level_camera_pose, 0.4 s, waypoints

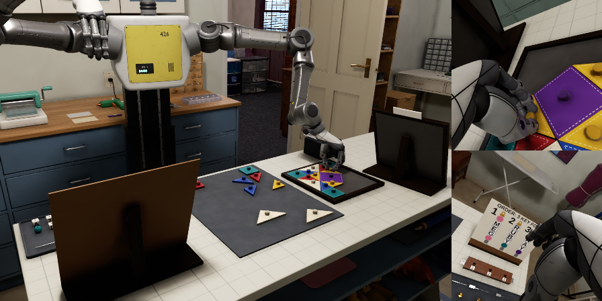R -337 105 1021, 0 100 0, 39 0 -92, 104, tips 9 -10 133, 25 112 135, 7 113 135, -11 113 131. L 412 571 1331, 0 100 -1, -96 0 27, 6, tips 17 -40 134, 26 -63 135, 7 -62 135, -11 -47 60. Base. Camera 1423, 0 35 94, 100 0 0
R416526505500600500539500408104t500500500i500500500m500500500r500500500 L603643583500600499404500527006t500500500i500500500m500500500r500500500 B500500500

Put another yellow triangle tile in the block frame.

L603643583500600500404500527008t500501500i500499500m500499500
